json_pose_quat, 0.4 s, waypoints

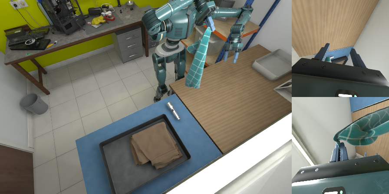R 412 -64 581, 84 0 -54, -54 0 -84, 3. L 471 180 296, 49 -27 -83, 86 0 50, 66. Base. Camera 908 -689 1021, -50 21 -84, 44 90 -4
{"right": {"position": [0.412, -0.064, 0.581], "rotation": [0.340, -0.619, 0.621, -0.341], "gripper": 0.003}, "left": {"position": [0.471, 0.180, 0.296], "rotation": [0.274, 0.702, 0.651, 0.092], "gripper": 0.066}, "base": [0.000, 0.000, 0.000]}

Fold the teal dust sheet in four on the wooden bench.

{"right": {"position": [0.411, -0.065, 0.581], "rotation": [0.340, -0.618, 0.621, -0.341], "gripper": 0.002}, "left": {"position": [0.471, 0.179, 0.296], "rotation": [0.273, 0.701, 0.652, 0.091]}}
